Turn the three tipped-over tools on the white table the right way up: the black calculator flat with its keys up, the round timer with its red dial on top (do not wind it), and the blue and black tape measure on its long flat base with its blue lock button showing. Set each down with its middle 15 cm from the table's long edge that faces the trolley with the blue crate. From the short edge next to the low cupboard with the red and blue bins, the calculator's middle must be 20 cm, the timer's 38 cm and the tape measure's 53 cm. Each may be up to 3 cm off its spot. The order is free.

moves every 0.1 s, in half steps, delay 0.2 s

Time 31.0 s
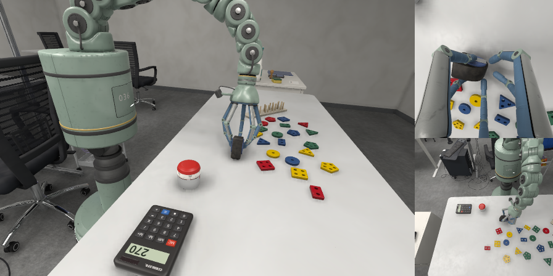C527 R531585407494598479577518562037t500467690i521493687m511516687r488517687l469490691e500471435

R500468500t500517495m499498500
R500464500498500501500
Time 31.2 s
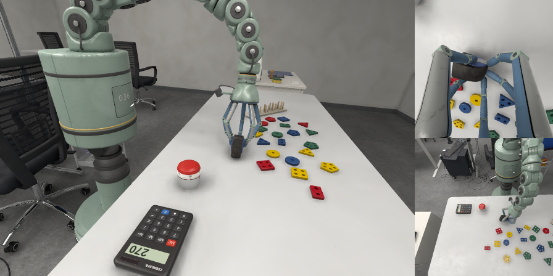C527 R531582407495598479577518562030t500467690i520493687m506508684r488517687l469490690e499469435

R498464501r507490496
R498468501
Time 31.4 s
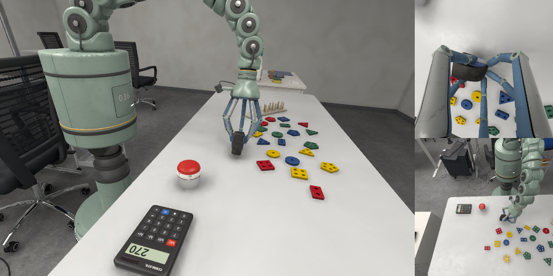C527 R532579407495598479577518562030t500467690i520493687m506509684r488517687l469490690e499466435

R497474499
R499484498
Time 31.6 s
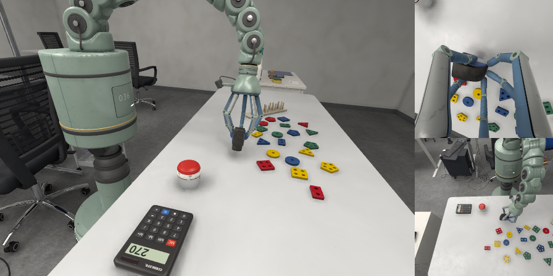C527 R531575407495597478577518562030t500467690i520493687m506509684r488517687l469490690e498464435

hold
hold
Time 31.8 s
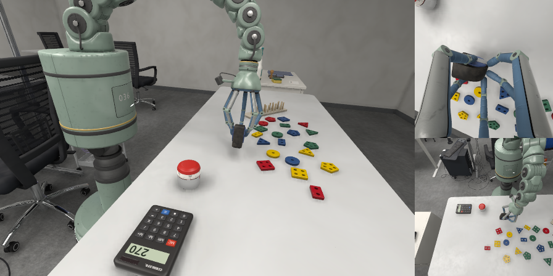C527 R531573407494597478577518562030t500467690i520493687m506509684r488517687l469490690e498462435

Ri488503496m499498499r506490496l524507492
Ri488502496r506490496l524507492
R498490501503504493500i488502496m499498499r506490496l525507492
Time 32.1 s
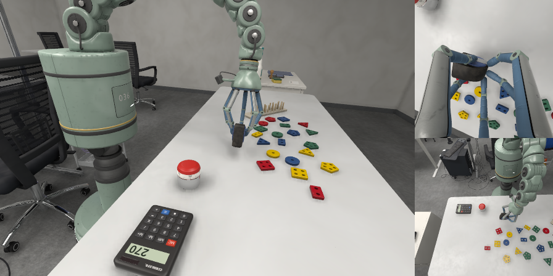C527 R531573407494597478577518562030t500467690i520493687m506509684r488517687l469490690e498462435

R496482498508508483500i488502496m499498499r506490496l525507492
R488474493512512475500i488502496m499497499r506489496l525506492
